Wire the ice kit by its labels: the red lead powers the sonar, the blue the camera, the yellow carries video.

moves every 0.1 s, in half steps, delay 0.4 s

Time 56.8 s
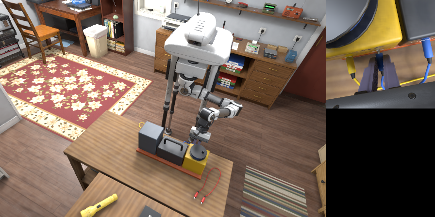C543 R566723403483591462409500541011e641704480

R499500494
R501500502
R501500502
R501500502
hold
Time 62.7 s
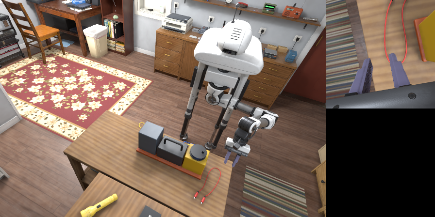C543 R602706370482591462409499541030e679689443

R414558452498526501500
R419564465498526501500e448540464
R426562475498526501500e449540468
R443550482500520500500
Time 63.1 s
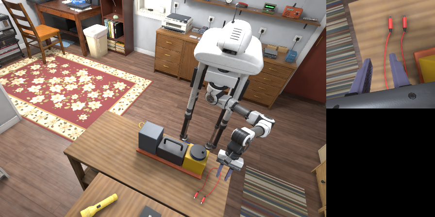C543 R587708352481591463411500546030e664686428

R462532488500514500500
R481516494
hold
hold
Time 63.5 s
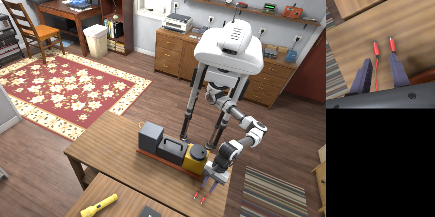C543 R571720344474591467421500561030e652693420

hold
R496512502498494501500
R495526503498490501500
R493538504500488500500
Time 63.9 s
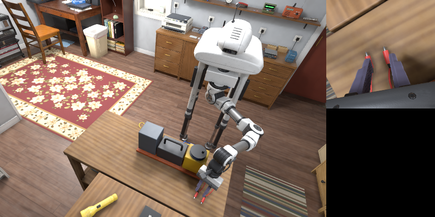C543 R565725342472591469425500566030e648695418

R495540503500488500500
R496536502
R501528502
R501516502
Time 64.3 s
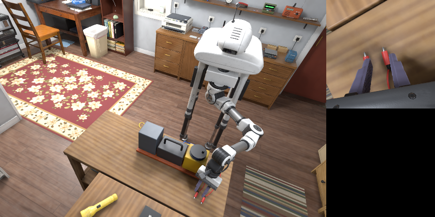C543 R565727343473590467423500563030e648696418

R500506500
hold
R500504500500500500470
hold
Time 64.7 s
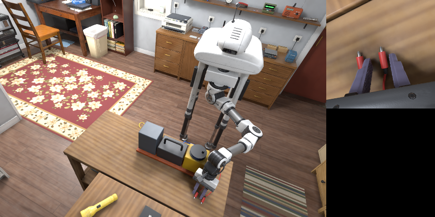C543 R564735343475591466419500559030e648700419

hold
hold
hold
hold
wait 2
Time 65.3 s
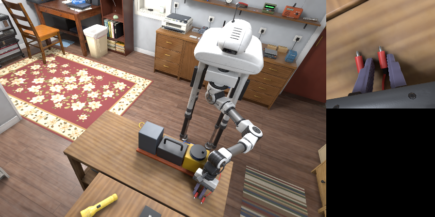C543 R564735343475590465419500559016e649700419

R501486497
R503464496500496500500
R508430498500492500500
R519408497500488500500
R537396494500480500500e505446504
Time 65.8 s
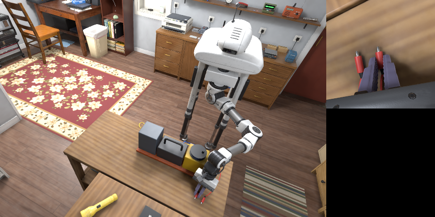C543 R564735343475590465419500559011e649700419

R558398490502474499500e509446509
R569400489502470499500e514448513
R573400489500470500500e515442517
R572404496500470500500e517444520
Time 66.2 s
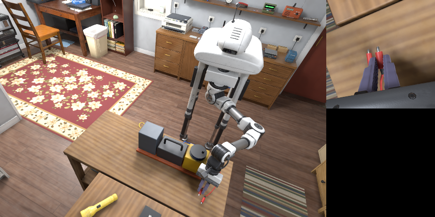C543 R567720343477590464416500554011e648693418

R574406504499470498500e519446524
R573414528499474498500
R571428553500478500500
R560452581500486500500
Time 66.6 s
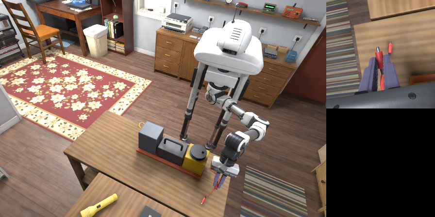C543 R581699341485590460406500535011e651681421

R547474599502492499500
R535496610502500499500
R524510616503504501500e571494571
R517520620503508501500e567498573
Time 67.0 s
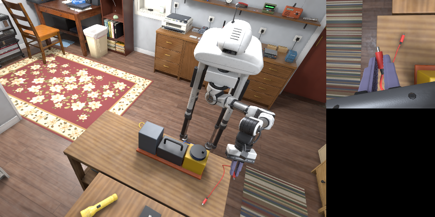C543 R594683346492590458402500519011e657671427

R509524622503508501500
R493530616503510501500
R475536612502512499500
R453542601502512499500
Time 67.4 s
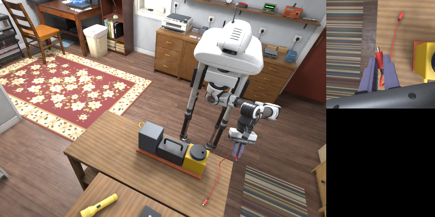C543 R603681371493590457401500517011e672670440

R433546589503512501500
R413550572503512501500
R404550559501512502500
R400550550500510500500
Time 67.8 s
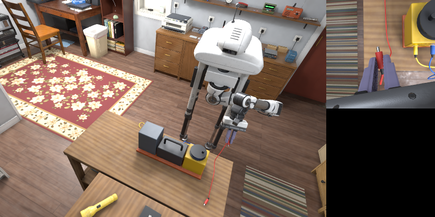C543 R601687395490590458403501524011e682673451

R400550545500510500500
R399554539501510502500
R400556534501510502500e415500427
R404558527500508500500e413504428
